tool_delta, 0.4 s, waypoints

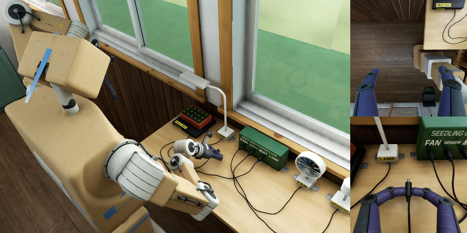R 55 1027 889, 56 70 45, 62 1 -78, 8, tips 0 -13 129, 0 12 130. L -414 763 1077, 0 100 0, 70 0 -71, 126, tips 0 75 146, 0 -74 147. Base. Camera 1058, -9 66 74, 99 13 0

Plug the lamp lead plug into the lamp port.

R522587503510500506492t500508495i500484490 L500501499500500500500 B500500500
